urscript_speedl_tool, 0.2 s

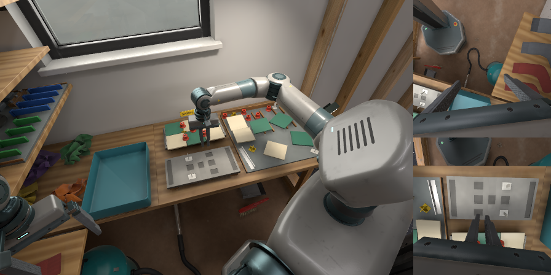R -48 677 641, -1 100 1, -100 -1 -10, 15. L -372 501 138, 0 100 0, -76 0 -65, 128. Base. Camera 817, -4 70 71, 100 6 0

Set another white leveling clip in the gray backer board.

speedl(in_tool([0.002, -0.242, 0.009, 0.01, 0.02, 0.32]), a=5) # right
rq_move(224) # right
speedl(in_tool([0.000, 0.000, 0.000, 0.00, 0.00, 0.00]), a=5) # left
rq_move(0) # left
set_base([0.000, 0.000, 0.00])
